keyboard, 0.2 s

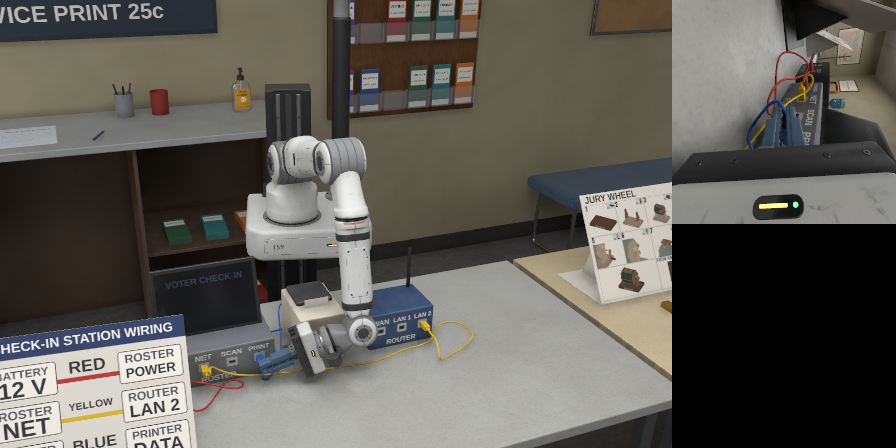R -149 869 1223, -93 29 -24, -28 -96 -5, 5. Base. Camera 920, 0 40 92, 100 -1 0

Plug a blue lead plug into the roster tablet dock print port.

> a1 w2 x5
